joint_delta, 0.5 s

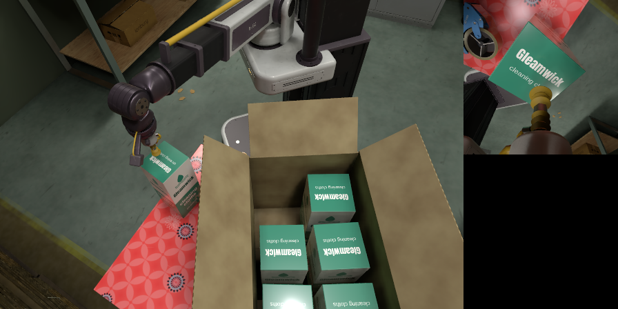R joints -45 103 95 84 0 -103 -44, 503 455 1004, 0 0 -100, 100 -2 0, 40. Torso joints 553. Camera 368 965 1662, -6 -56 -83, -96 26 -10

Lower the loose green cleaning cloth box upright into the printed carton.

R494483496496500517506500
